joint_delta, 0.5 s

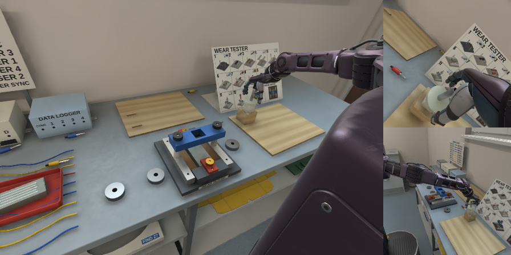R joints 89 54 -113 54 110 -34 -10, 615 -422 131, 0 0 -100, 100 5 0, 70, tips 12 -2 104, 20 81 105, 5 80 105, -8 34 55, -18 33 50. Torso joints 715. Base. Camera 82 154 514, 69 -39 -61, -44 -90 7

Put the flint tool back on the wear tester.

R475508503518491545509489t500506500i500495500m500495500r500500500l501500499 B500500500
